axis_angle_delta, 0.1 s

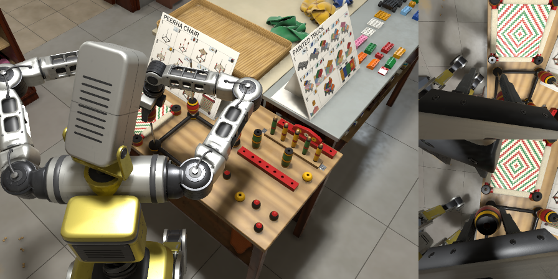R 418 -47 925, 10 24 -97, 93 -37 0, 50. L 441 51 946, 0 0 -100, 59 -81 0, 54. Base. Camera -477 -252 1899, 62 -1 -78, -1 -100 0

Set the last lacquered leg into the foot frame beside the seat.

right position: 0.0 -0.1 -1.2; gripper: 4.5
left position: 0.0 0.0 0.0
base: 0.0 0.0 0.0
